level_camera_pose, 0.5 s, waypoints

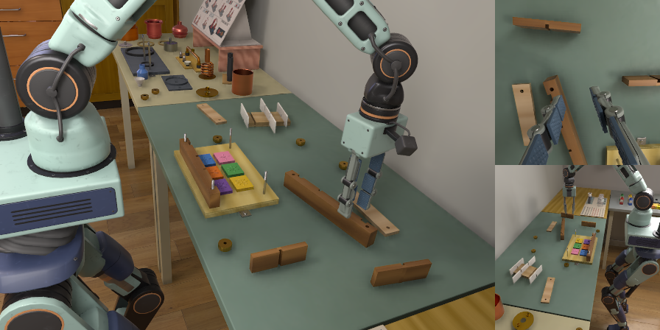R 238 448 632, -1 100 0, -82 -1 -57, 42. Base. Camera 564, 3 51 86, 100 -6 0
R559612408499600500418499443042 B500500500

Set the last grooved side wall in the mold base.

R559612408499600500418499442042 B503516500
